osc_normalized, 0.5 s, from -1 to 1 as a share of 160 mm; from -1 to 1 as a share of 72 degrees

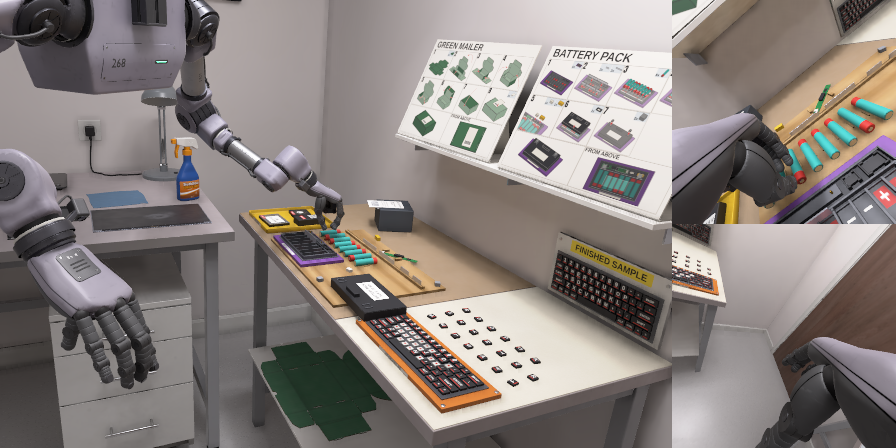R 419 -479 215, 0 0 -100, 100 0 0, 96, tips 15 -12 123, 26 105 124, 5 106 125, -16 106 122, -40 102 103. L 297 508 69, 5 5 -100, -71 -70 -7, 13, tips 15 -33 124, 22 -61 126, 5 -61 125, -11 -40 66, -27 -38 59. Base. Camera 879 -928 593, -35 88 -32, 92 38 6

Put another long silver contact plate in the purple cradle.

[0.000, 0.000, 0.000, 0.000, 0.000, 0.000, -1.00, 0.000, 0.000, 0.000, 0.000, 0.000, 0.000, 0.000, 0.000, 0.000, 0.000, 0.000, 0.000, 0.000, 0.000, 0.000, 0.085, 0.043, 0.003, -0.002, 0.000, 0.007, 0.73, 0.000, 0.000, 0.000, 0.000, 0.000, 0.000, 0.000, 0.000, 0.000, 0.000, 0.000, 0.000, 0.000, 0.000, 0.000, 0.000, 0.000, 0.000]
